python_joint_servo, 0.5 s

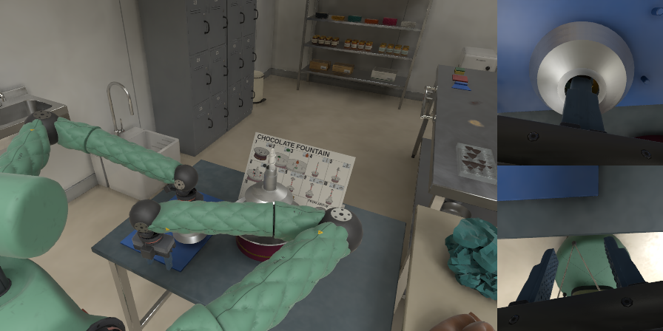R joints 92 24 -92 138 -96 89 -76, 438 45 91, 10 2 -99, 18 -98 0, 54. L joints 103 39 -108 120 93 -76 -28, 644 86 61, 0 0 -100, 96 -29 0, 0. Torso joints 478. Base. Camera -51 -490 885, 76 37 -54, 46 -89 3
right.servo_j([1.606, 0.422, -1.614, 2.417, -1.682, 1.554, -1.324])
right.gripper.move(0.054)
left.servo_j([1.791, 0.679, -1.891, 2.092, 1.621, -1.328, -0.483])
left.gripper.move(0.000)
torso.move(0.478)
base.move(0.000, 0.000, 0.000)

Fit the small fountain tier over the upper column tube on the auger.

right.servo_j([1.579, 0.494, -1.641, 2.256, -1.719, 1.486, -1.796])
left.servo_j([1.813, 0.711, -1.851, 2.028, 1.702, -1.352, -0.833])
torso.move(0.476)
